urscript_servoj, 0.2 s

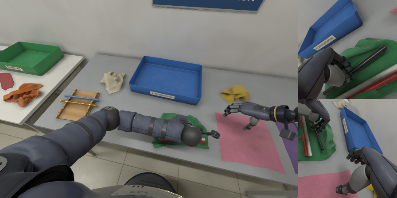R joints 5 71 -12 107 96 -56 -41, 458 -344 132, 5 7 -100, 60 80 8, 80, tips 15 0 124, 21 94 125, 4 94 125, -12 95 121, -28 95 107. L joints 50 0 -91 97 11 -101 98, 417 -107 39, 3 1 -100, -99 -11 -3, 6, tips 16 -33 125, 23 -55 126, 3 -54 125, -12 -50 121, -28 -49 109. Torso joints 788. Base. Head 10 52. Camera 124 11 642, 60 11 -79, 17 -98 0
servoj([0.0879, 1.2367, -0.2079, 1.8679, 1.6733, -0.9710, -0.7205]) # right
rq_move(43) # right
set_thumb([0.015, 0.000, 0.124]) # right
set_index([0.021, 0.094, 0.125]) # right
set_middle([0.004, 0.094, 0.125]) # right
set_ring([-0.012, 0.095, 0.121]) # right
set_little([-0.028, 0.095, 0.107]) # right
servoj([0.8685, 0.0040, -1.5898, 1.6954, 0.1969, -1.7577, 1.7020]) # left
rq_move(239) # left
set_thumb([0.016, -0.033, 0.125]) # left
set_index([0.023, -0.055, 0.126]) # left
set_middle([0.003, -0.054, 0.125]) # left
set_ring([-0.012, -0.050, 0.121]) # left
set_little([-0.028, -0.049, 0.109]) # left
set_torso([0.788])
set_base([0.000, 0.000, 0.0000])
set_head([0.1753, 0.9092])

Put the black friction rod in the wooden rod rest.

servoj([0.0869, 1.2372, -0.2068, 1.8668, 1.6749, -0.9710, -0.7224]) # right
rq_move(42) # right
set_thumb([0.015, -0.001, 0.124]) # right
servoj([0.8944, 0.1171, -1.5798, 1.8080, 0.2307, -1.7532, 1.6895]) # left
rq_move(255) # left
set_thumb([0.018, -0.059, 0.115]) # left
set_index([0.020, -0.040, 0.120]) # left
set_middle([0.004, -0.046, 0.122]) # left
set_ring([-0.012, -0.048, 0.121]) # left
set_little([-0.028, -0.050, 0.109]) # left
set_base([0.000, 0.000, 0.0001])
set_head([0.1768, 0.9088])
